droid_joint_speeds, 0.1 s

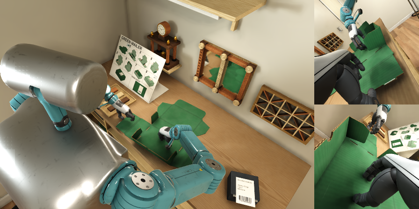R joints 58 21 -90 74 80 -36 -29, 448 -16 17, 0 0 -100, 26 96 0, 45, tips 16 14 124, 21 72 124, 4 74 124. L joints 22 38 -28 70 99 -66 -89, 425 245 18, 6 -27 -96, -21 94 -28, 32, tips 15 -13 108, 16 -78 107, 6 -43 74. Torso joints 443. Base. Camera -79 -398 1000, 53 44 -73, 64 -77 0

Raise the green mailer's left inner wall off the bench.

[0.00, 0.00, 0.00, 0.00, 0.01, 0.00, -0.01, 0.69, 0.000, 0.000, 0.000, 0.000, 0.000, 0.000, 0.000, 0.000, 0.000, -0.02, 0.09, -0.01, 0.37, -0.07, 0.05, 0.35, 0.69, 0.000, 0.000, 0.000, 0.000, 0.000, 0.000, 0.000, 0.000, 0.000, 0.000, 0.000, 0.000, 0.00]
